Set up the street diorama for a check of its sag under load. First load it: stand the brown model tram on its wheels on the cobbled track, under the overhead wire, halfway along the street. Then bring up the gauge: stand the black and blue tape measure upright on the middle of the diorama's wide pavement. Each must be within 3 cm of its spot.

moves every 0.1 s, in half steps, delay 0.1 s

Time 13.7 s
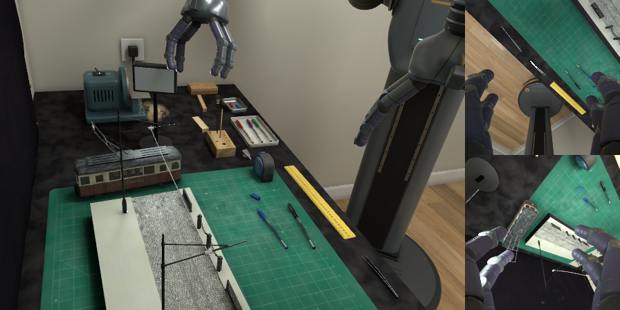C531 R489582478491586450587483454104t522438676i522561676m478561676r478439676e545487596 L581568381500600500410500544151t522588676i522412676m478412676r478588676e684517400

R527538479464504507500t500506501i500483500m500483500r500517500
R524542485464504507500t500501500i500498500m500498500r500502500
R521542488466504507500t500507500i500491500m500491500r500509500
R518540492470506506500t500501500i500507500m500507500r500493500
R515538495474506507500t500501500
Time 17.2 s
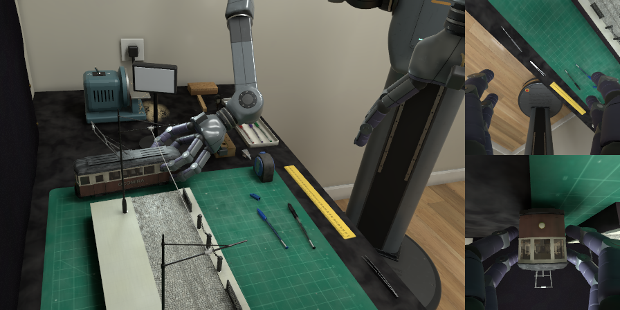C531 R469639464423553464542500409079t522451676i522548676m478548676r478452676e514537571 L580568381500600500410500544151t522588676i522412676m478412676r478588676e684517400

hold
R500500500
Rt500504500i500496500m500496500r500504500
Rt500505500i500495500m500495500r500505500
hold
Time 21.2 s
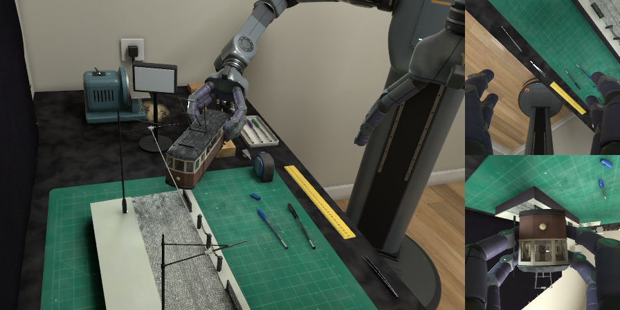C531 R499610462482549415598501480056t522463675i522539676m478539676r478462675e552550612 L581568381500600500410500544151t522588676i522412676m478412676r478588676e684517400

R484484439512470509500e423490449
R470488428514470509500e405480427
R459490422516470510500e400470411
R453494425518472510500e406456404
R449500432516474510500e418448403
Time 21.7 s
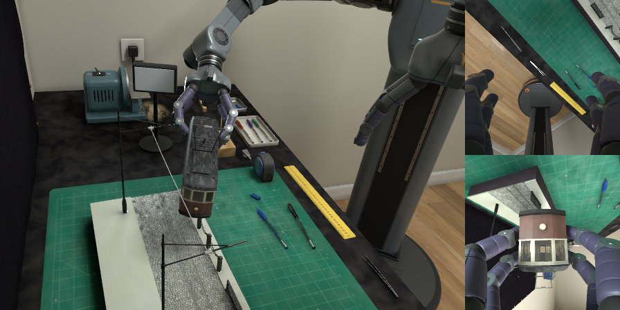C531 R490608443502561421599510510056t522463675i522539676m478539676r478462675e527543592 L580568381500600500410500544151t522588676i522412676m478412676r478588676e684517400

R451508441512476511500e434454406
R455516450508478510500e448464415
R465522452503480505500
R478526450498484502500
R490526449494488499500e479494434
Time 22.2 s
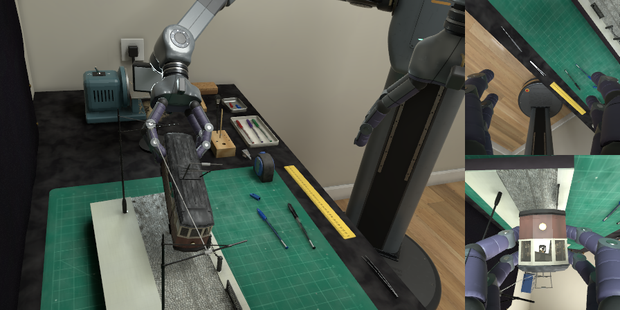C531 R480613428515566427594514532056t522463675i522539676m478539676r478462675e512533567 L581568381500600500410500544151t522588676i522412676m478412676r478588676e684517400

R500526453491490494500e484506441 Le500502500
R505526456491494492500
R507526457491496492500
R508522461491498492500
R507524467493498492500
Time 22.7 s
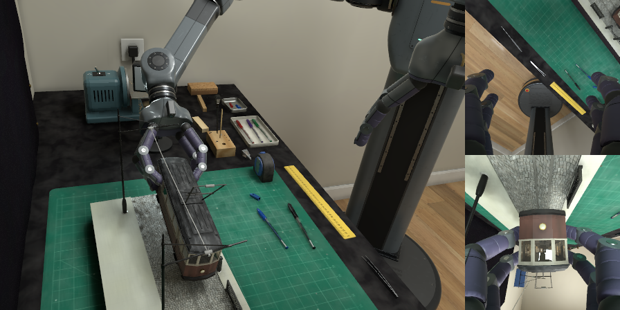C531 R481620415525560424592510538056t522463675i522539676m478539676r478462675e508535552 L581568381500600500410500544151t522588676i522412676m478412676r478588676e684517400

R504524470496500491500
R503526474496500491500
R502526480496500491500
R500524482496500491500
R499522487498500491500
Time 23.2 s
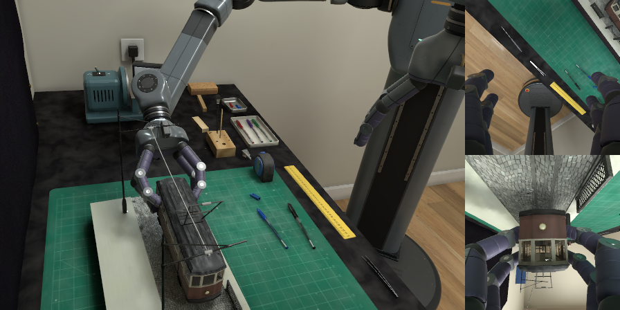C531 R481627408531555422592503539056t522463675i522539676m478539676r478462675e508540542 L581568381500600500410500544151t522588676i522412676m478412676r478588676e684517400

R500518492497500493500
R501508496
hold
hold
R500500500
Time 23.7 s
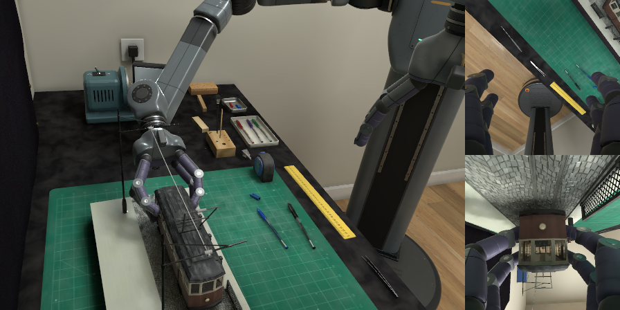C531 R481629407533553422592500539056t522463675i522539676m478539676r478462675e508542539 L581568381500600500410500544151t522588676i522412676m478412676r478588676e684517400

hold
hold
hold
hold
hold
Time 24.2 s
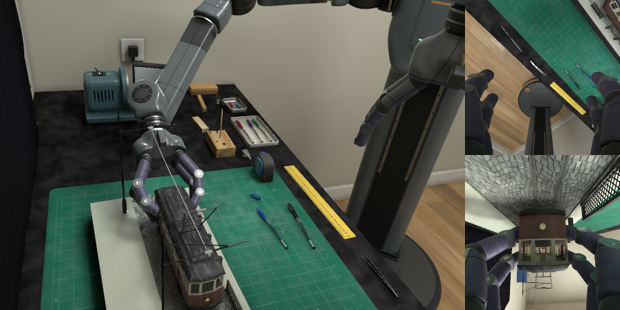C531 R481629407533553422592500539056t522463675i522539676m478539676r478462675e508542539 L581568381500600500410500544151t522588676i522412676m478412676r478588676e684517400

hold
Rt500531490i500455482m500455482r500544483
Rt500514497i500478495m500478495r500521495
Rt500499500i500500501m500500501r500500501
Rt500498500i500502500m500502500r500499500
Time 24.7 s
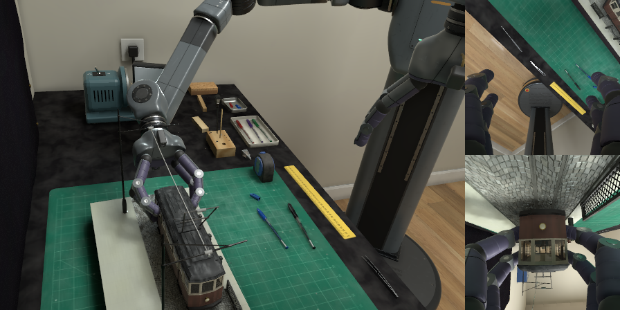C531 R481629407533553422592500539058t522462676i522539676m478539676r478461676e508542539 L581568381500600500410500544151t522588676i522412676m478412676r478588676e684517400

Rt500497500i500503500m500503500r500498500
Rt500497500i500503500m500503500r500497500
Rt500491500i500508500m500508500r500491500
Rt500492500m500507500
Ri500505500r500494500
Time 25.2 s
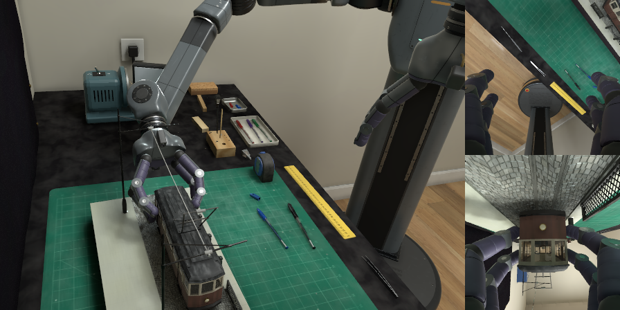C531 R481630407533553422592501539075t522453676i522547676m478547676r478454676e508542539 L581568381500600500410500544151t522588676i522412676m478412676r478588676e684517400

hold
hold
R498488508502502500500
R495474522505506503500
R493464531507508508500
R495460534507508508500
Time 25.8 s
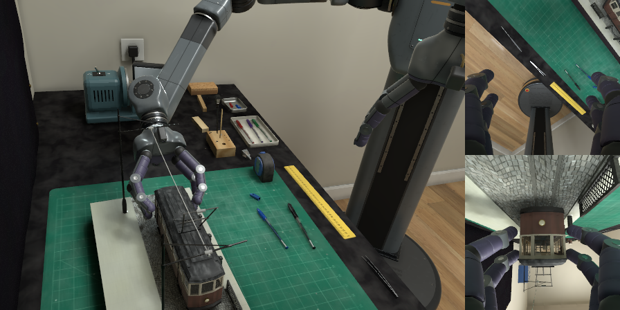C531 R480626410529556422593501536078t522451675i522548676m478549676r478452676e508538546 L580569381500600500410500544151t522588676i522412676m478412676r478588676e684517400

R493458535507508508500
R492460539509508508500
R492458547510508510500
R492454556512510511500
R494454558514510511500
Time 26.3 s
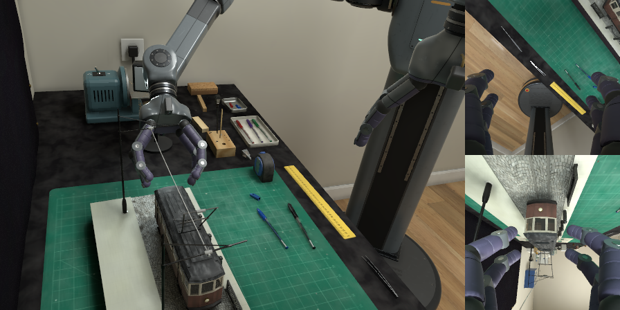C531 R478615422517564425596507527078t522451675i522548676m478549676r478452676e511533563 L581569381500600500410500544151t522588676i522412676m478412676r478588676e684517400

R497458554514510509500
R496474536509508506500
R497490516
R500500502
hold
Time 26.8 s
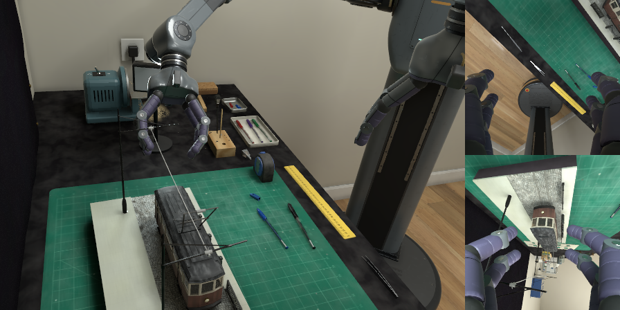C531 R477608432507570429597512521078t522451675i522548676m478549676r478452676e514534572 L581568381500600500410500544151t522588676i522412676m478412676r478588676e684517400

Rt500502501i500498500m500498500r500502500
R512504511508498500500i500497500m500497500r500503500
R530512525516498501500t500512499i500482498m500482498r500518498
R544516534523500505500t500504500i500496500m500496500r500504500
R555518538529500506500
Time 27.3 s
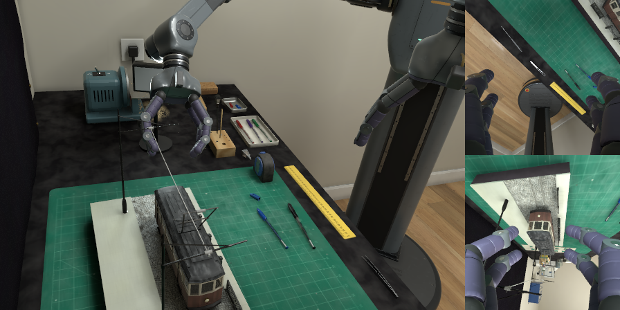C531 R481610435508575435597510523062t522458676i522540675m478540675r478460675e515534574 L581568381500600500410500544151t522588676i522412676m478412676r478588676e684517400

R559514539533498507500
R564514538537498508500
R565514538537498508500
R566514536537498508500
R566514534538498506500
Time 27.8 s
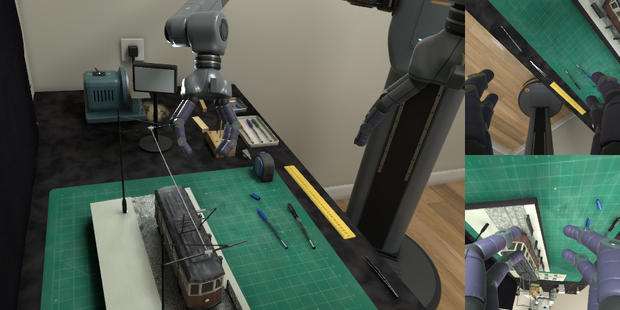C531 R498615446502592461596509527067t522457676i522543676m478543676r478457676e515533574 L581568381500600500410500544151t522588676i522412676m478412676r478588676e684517400

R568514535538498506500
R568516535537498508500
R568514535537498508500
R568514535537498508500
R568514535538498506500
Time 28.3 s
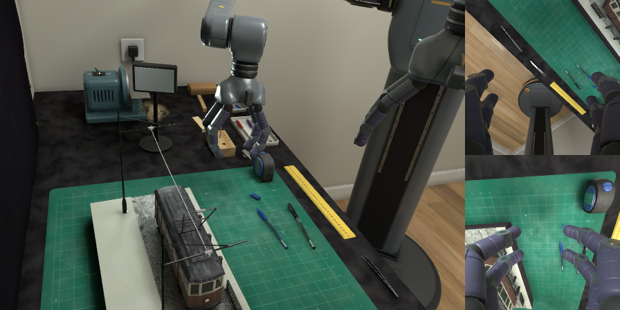C531 R516619457496600493595506530067t522457676i522543676m478543676r478457676e511531563 L581568381500600500410500544151t522588676i522412676m478412676r478588676e684517400

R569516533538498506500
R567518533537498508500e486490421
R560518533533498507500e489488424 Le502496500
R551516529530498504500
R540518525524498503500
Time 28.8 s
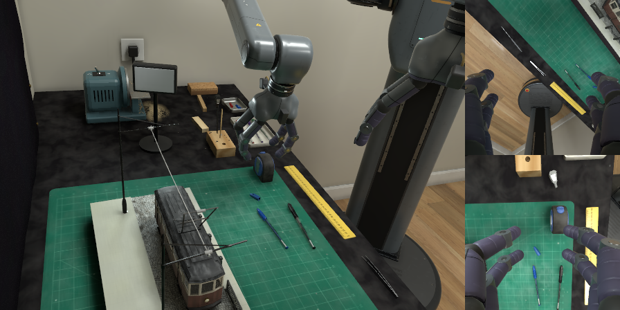C531 R533624467489596525594502533067t522457676i522543676m478543676r478457676e507529544 L581569381500600500410500544151t522588676i522412676m478412676r478588676e684517400

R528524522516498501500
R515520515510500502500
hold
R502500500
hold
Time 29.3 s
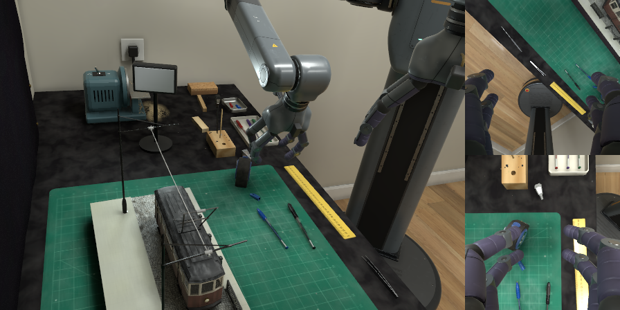C531 R538627471487593535594500533067t522457676i522543676m478543676r478457676e507529539 L581568381500600500410500544151t522588676i522412676m478412676r478588676e684517400

hold
R491494494500506500500t500502500i500498500m500498500r500502500
R482490490500514500500t500504499i500495499m500495499r500505499
R474488486500520500500t500510498i500485497m500485497r500515497
R469488483500524500500t500504499i500495499m500495499r500505499
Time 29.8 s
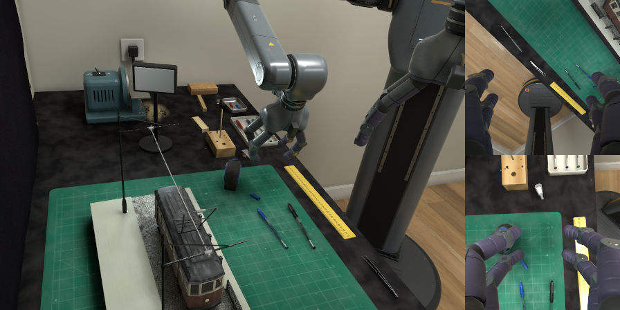C531 R535626469490593536596500527061t522460676i522540676m478540676r478460676e507529539 L581568381500600500410500544151t522588676i522412676m478412676r478588676e684517400

R463488480500526500500t500498501i500503501m500503501r500497501
R461488480500528500500t500495501
R459490479500528500500m500505501
R459496479500528500500
R463510484500528500500
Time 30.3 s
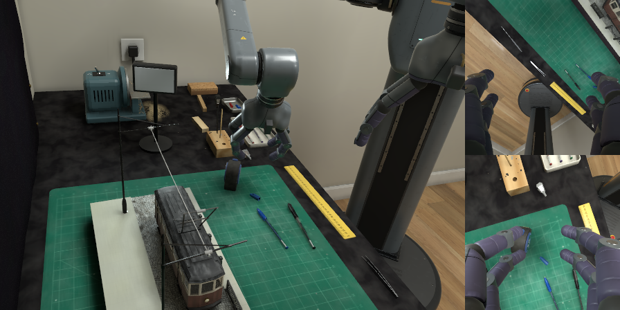C531 R525623464500593538600500501061t522460676i522540676m478540676r478460676e507529538 L581568381500600500410500544151t522588676i522412676m478412676r478588676e684517400

R469528493500526500500
R482546506498516500500
R494556517498508502500
R501556523500502502500
R505556524e500504502
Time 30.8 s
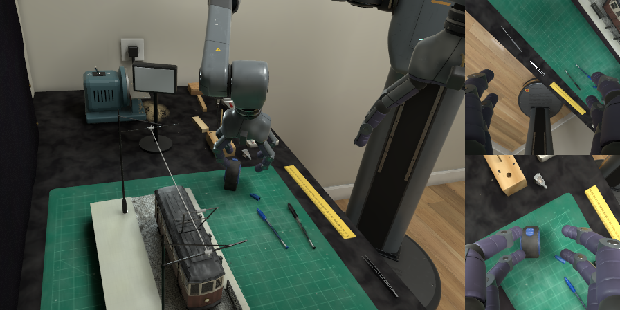C531 R519632464505593536599501484062t522459676i522540676m478540676r478461674e507532538 L581568381500600500410500544151t522588676i522412676m478412676r478588676e684516400

R506564530e500508498
R504568529r500499506e500516498
R504566529r500500509
Rr500503507
Rr500504503
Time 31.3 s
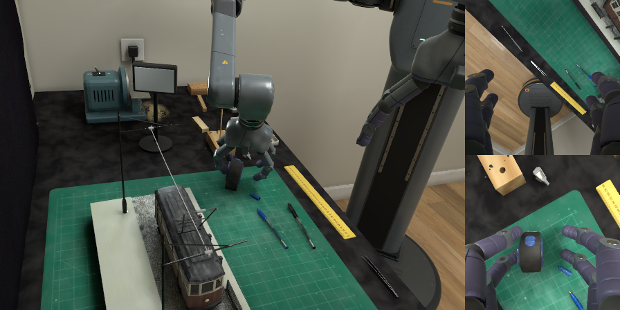C531 R520643468503593537599502485062t522459676i522540676m478540676r478456677e507534538 L580569381500600500410500544151t522588676i522412676m478412676r478588676e684517400

Rr500503500
R506494501r500502498
R500498500r500503497
Rr500503497
hold
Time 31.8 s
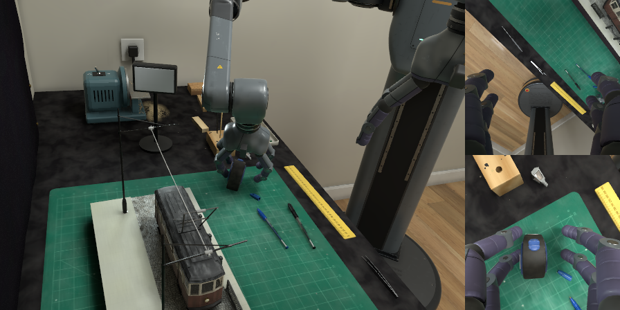C531 R521642468506593537599500485062t522459676i522540676m478540676r478458677e507534538 L581568381500600500410500544151t522588676i522412676m478412676r478588676e684517400

Rr500502498
R502496498
hold
hold
Rr500501500
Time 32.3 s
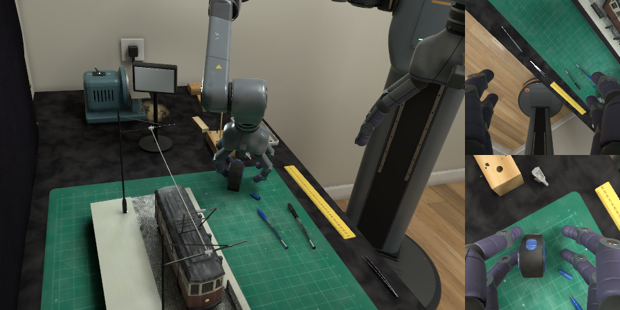C531 R520642468506593537599500485062t522459676i522540676m478540676r478460675e507533538 L581568381500600500410500544151t522588676i522412676m478412676r478588676e684517400

Rr500500501
hold
R496500499r500499501
R486500497
R482500490
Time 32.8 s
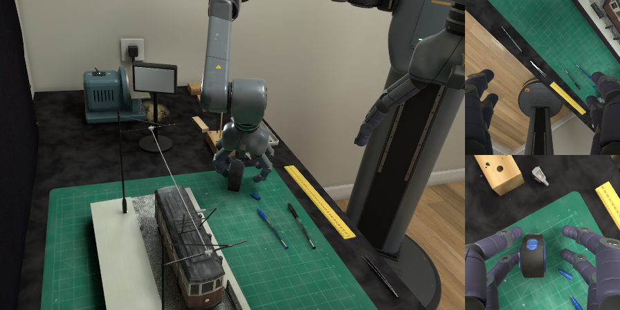C531 R520642468506593537599500485062t522459676i522540676m478540676r478460676e507533538 L581568381500600500410500544151t522588676i522412676m478412676r478588676e684517400

R483500482
R488500479
R494500482
R498500489
hold
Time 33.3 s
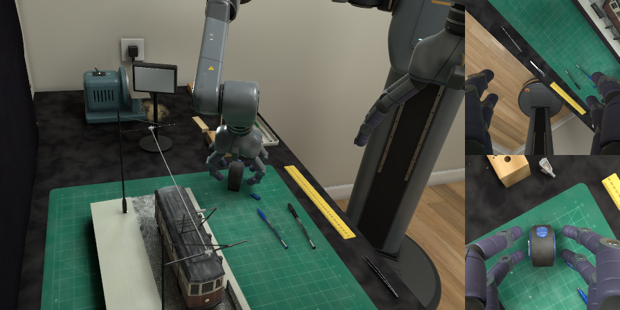C531 R516642464506593537599500485062t522459676i522540676m478540676r478459676e507534534 L581568381500600500410500544151t522588676i522412676m478412676r478588676e684517400

hold
hold
hold
Rt500505500i500495500m500495500r500505500
hold
Rt500505500i500495500m500495500r500505500
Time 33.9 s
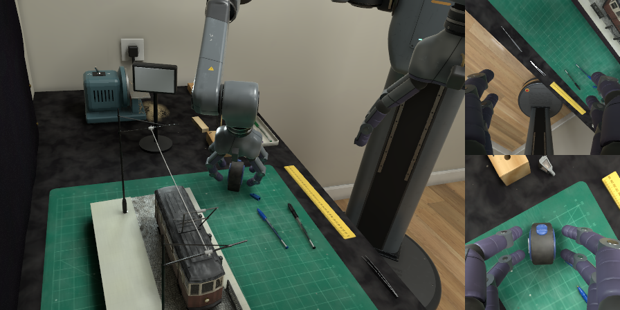C531 R516642464506593537599500485058t522461676i522539676m478539676r478461676e507534534 L581568381500600500410500544151t522588676i522412676m478412676r478588676e684517400

Rt500505500i500495500m500495500r500505500
Rt500505500i500495500m500495500r500505500
Rt500505500i500494500m500495500r500505500
Rt500505500i500494500m500495500r500505500
Rt500505500i500495500m500495500r500505500
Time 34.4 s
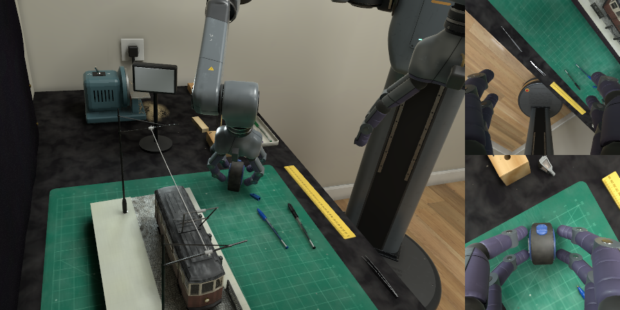C531 R516642464506593537599500485043t522469676i522531676m478531676r478468676e507534534 L581568381500600500410500544151t522588676i522412676m478412676r478588676e684517400

Rt500505500i500494500m500495500r500505500
Rt500505500i500495500m500495500r500505500
Rt500505500i500495500m500495500r500505500
Rt500505500i500494500m500495500r500505500
Rt500499500i500499500m500495500r500505500
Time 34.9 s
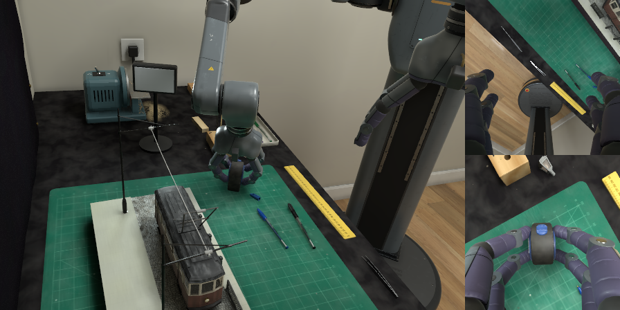C531 R516642464506593537599500485029t522476676i522524677m478524676r478475676e507534534 L581568381500600500410500544151t522588676i522412676m478412676r478588676e684517400

Rt500509497i500487495m500488496r500512496
Rt500522491i500469486m500470487r500529487
Rt500533483i500455474m500456475r500544475
R500498500t500533483i500454473m500454474r500545474
R500496500m500455474
R500488500
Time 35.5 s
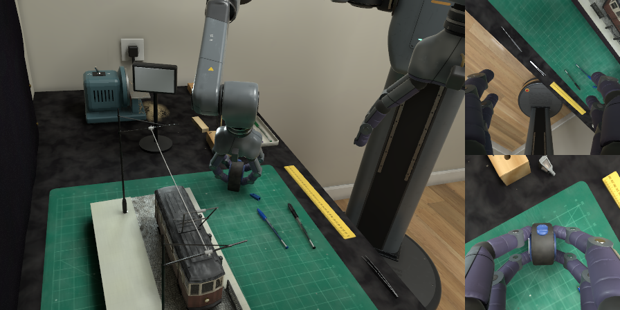C531 R516642464506593537599500485025t522478675i522522675m478522675r478478675e507534534 L581568381500600500410500544151t522588676i522412676m478412676r478588676e684517400

R499474496500498500500i500454474r500544476
R498462491500492500500
R497456485500486500500
R495460483500484500500
R498476489
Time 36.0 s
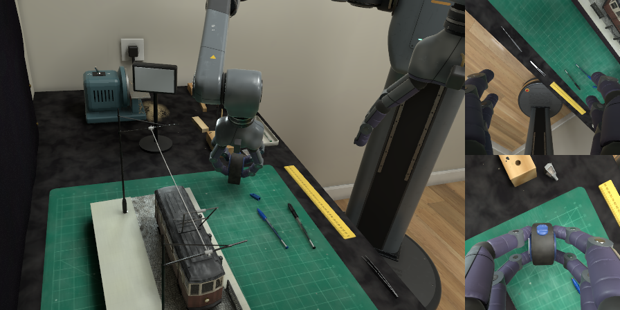C531 R515633461502593537600500494025t522478675i522522675m478522675r478478675e507532534 L581568381500600500410500544151t522588676i522412676m478412676r478588676e684517400

hold
hold
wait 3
R500500500
hold
hold
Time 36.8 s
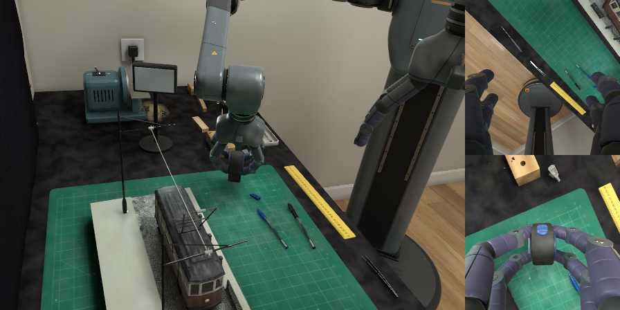C531 R515633461502593537600500495025t522478675i522522675m478522675r478478675e507532534 L581568381500600500410500544151t522588676i522412676m478412676r478588676e684517400

hold
R498482489500488500500
R495466476500476500500
R493456466500470500500
R491454463500466500500
R490454461500464500500
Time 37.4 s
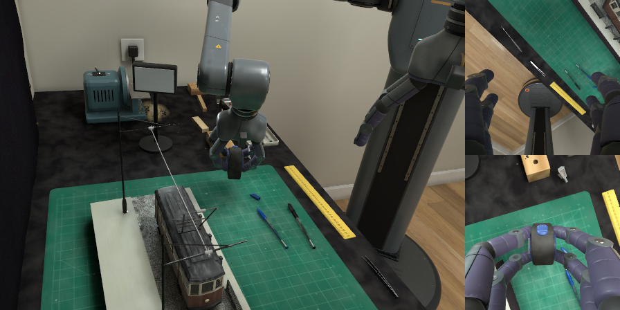C531 R513625454494593537599499516025t522478675i522522675m478522675r478478675e507529530 L581568381500600500410500544151t522588676i522412676m478412676r478588676e684517400

R488454461500462502500
R490456461500462500500e505474475
R490456461500464500500e505474478
R490454461500464502500
R490456461500464502500
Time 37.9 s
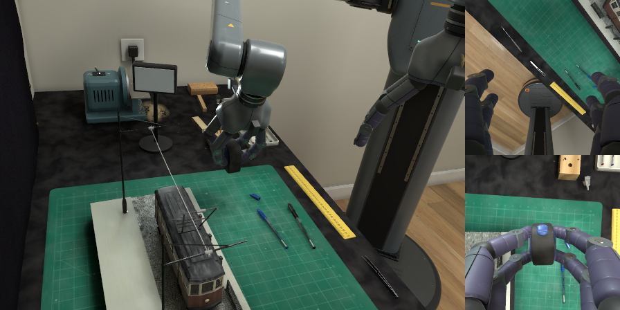C531 R509614444483593533589500547025t522478675i522522675m478522675r478478675e508524524 L580568381500600500410500544151t522588676i522412676m478412676r478588676e684516400

R488458461500462500500
R488454461500462500500
R488454459500464500500
R488454459500464502500
R486454458500464502500
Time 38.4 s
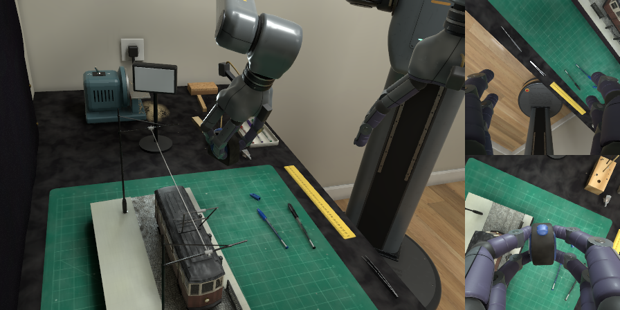C531 R505602433473593525567499575025t522478675i522522675m478522675r478478675e510519519 L581568381500600500410500544151t522588676i522412676m478412676r478588676e684517400

R486454458500464500500
R484454458500462500500
R482452459498462500500
R480450459498464500500
R476452458500464502500
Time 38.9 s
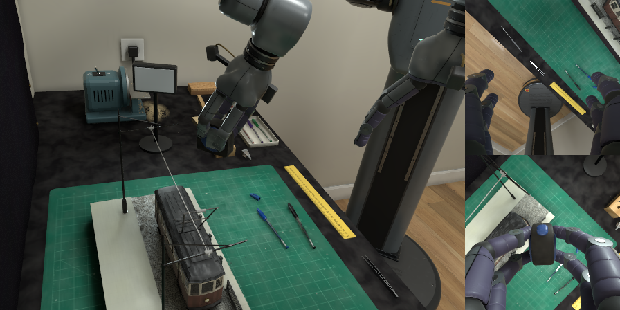C531 R500590421466593514536500593025t522478675i522522675m478522675r478478675e511516516 L581568381500600500410500544151t522588676i522412676m478412676r478588676e684517400

R470452459500462502500
R466452460500462500500e505482497
R459456461498464500500e504482499
R453462459498464502500
R448470458500462502500
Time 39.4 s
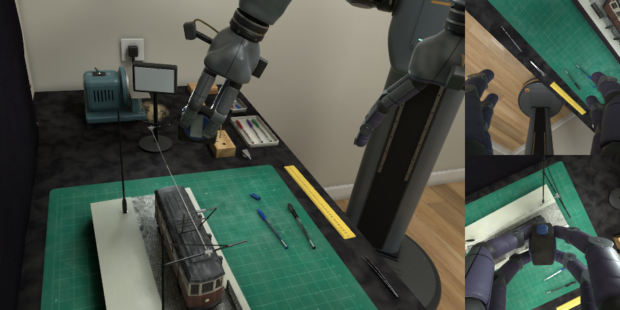C531 R490578409463593501502500600025t522478675i522522675m478522675r478478675e512512514 L581568381500600500410500544151t522588676i522412676m478412676r478588676e684517400

R442478455500462502500
R436490454498464500500
R432500453498464500500
R432514453498462502500
R434528453498462502500
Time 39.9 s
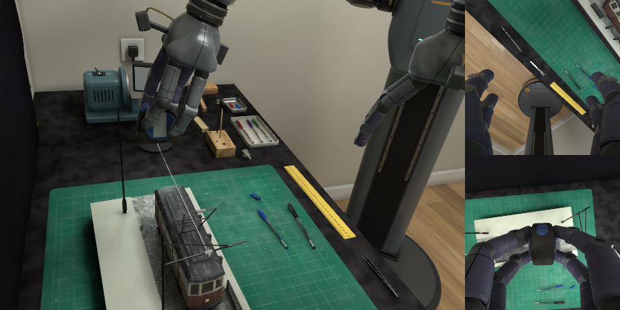C531 R472575396465593488467500594025t522478675i522522675m478522675r478478675e514514508 L581568381500600500410500544151t522588676i522412676m478412676r478588676e684517400

R442546455498462502500
R449564459498464502500
R457582462497464503500
R462592465497464503500
R468596469497466503500
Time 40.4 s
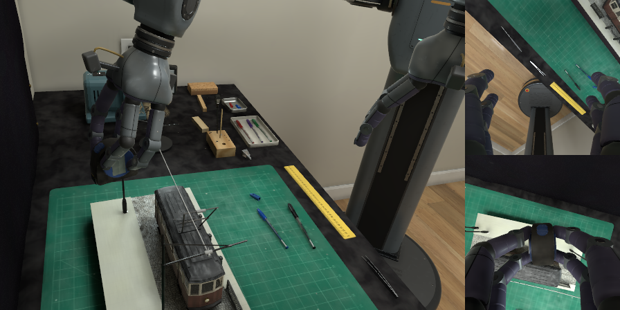C531 R458592385471593476436500577025t522478675i522522675m478522675r478478675e517526498 L581568381500600500410500544151t522588676i522412676m478412676r478588676e684517400

R474598468495468503500
R482600470495468503500
R492600472497470505500
R507592475497476503500
R521580480500482502500
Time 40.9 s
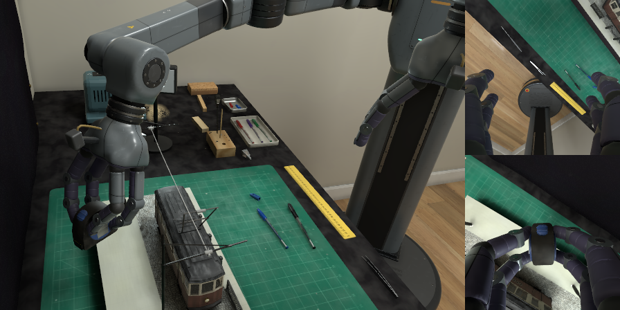C531 R452618376477591467416499555025t522478675i522522675m478522675r478478675e525543485 L580568381500600500410500544151t522588676i522412676m478412676r478588676e684517400

R532558486500488500500
R539540490502492498500
R531526496503496497500
R525518499503498497500
R515508499502500498500
